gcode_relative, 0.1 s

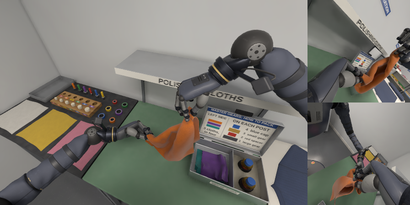R 405 -101 416, -2 0 -100, 1 100 0, 0, tips 14 39 125, 25 48 125, 6 50 126, -11 43 56, -22 42 51. L 428 13 255, -47 -87 -16, -88 48 -1, 0, tips 14 -42 126, 24 -49 125, 7 -49 126, -10 -43 56, -22 -41 51. Head 0 43. Camera 133 0 722, 73 0 -68, 0 -100 0

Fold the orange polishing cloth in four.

T1 G91 G1 X0.0 Y-3.8 Z-4.3 A0.2 B0.9 C-2.0 S0.0
T2 G91 G1 X-0.9 Y5.0 Z6.2 A2.4 B-1.3 C-0.4 S0.5
